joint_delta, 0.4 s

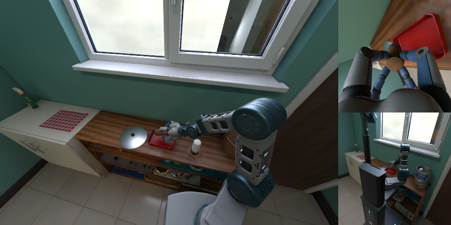R joints 39 -77 14 135 -17 -16 -145, 495 253 154, 39 66 -64, -89 9 -44, 43, tips 0 -31 156, 31 0 156, 0 31 156, -31 0 157. Torso joints 590. Base. Camera 23 172 768, 73 8 -67, 11 -99 0

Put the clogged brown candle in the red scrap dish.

R507501527496483472473485t500519492i468502483m501467482r533502482 B500500500
